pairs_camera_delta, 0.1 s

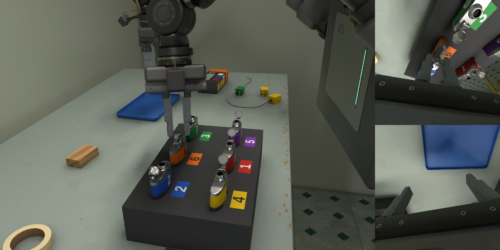R -95 -165 943, 4 91 42, 13 -42 90, 110. L -17 8 626, 5 98 17, 100 -6 2, 21. Camera 396, -4 -91 -42

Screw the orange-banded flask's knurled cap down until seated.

R: position x=+0 y=+0 z=+0 | L: position x=-4 y=+1 z=-2 rotation rx=-1.7 ry=-27.7 rz=-12.7 grip=-5
